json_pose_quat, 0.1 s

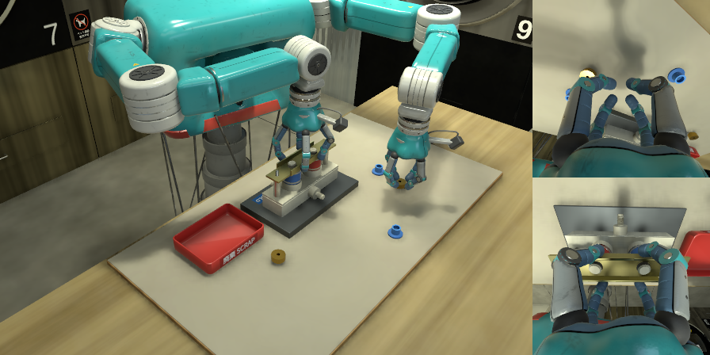R 402 -19 903, 0 0 -100, -48 -88 0, 64, tips 0 -39 123, 38 0 123, 0 39 124, -39 0 124. L 529 151 853, -1 0 -100, 100 -1 -1, 22, tips 0 18 122, 18 0 121, 0 -17 121, -18 0 121. Base. Camera 1110 -539 1477, -69 42 -58, 52 85 -1
{"right": {"position": [0.402, -0.019, 0.903], "rotation": [0.001, 0.969, -0.246, 0.000], "gripper": 0.064, "thumb": [0.000, -0.039, 0.123], "index": [0.038, 0.000, 0.123], "middle": [0.000, 0.039, 0.124], "ring": [-0.039, 0.000, 0.124]}, "left": {"position": [0.529, 0.151, 0.853], "rotation": [0.003, -0.709, -0.705, 0.002], "gripper": 0.022, "thumb": [0.000, 0.018, 0.122], "index": [0.018, 0.000, 0.121], "middle": [0.000, -0.017, 0.121], "ring": [-0.018, 0.000, 0.121]}, "base": [0.000, 0.000, 0.000]}

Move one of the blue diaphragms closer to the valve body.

{"right": {"position": [0.401, -0.019, 0.903], "gripper": 0.056, "thumb": [0.000, -0.037, 0.123], "index": [0.033, 0.000, 0.123], "middle": [0.000, 0.034, 0.124], "ring": [-0.034, 0.000, 0.124]}, "left": {"position": [0.570, 0.109, 0.866], "rotation": [0.002, -0.803, -0.595, -0.001], "gripper": 0.023, "thumb": [0.000, 0.018, 0.121], "index": [0.017, 0.000, 0.120], "middle": [0.000, -0.017, 0.122], "ring": [-0.017, 0.000, 0.121]}}
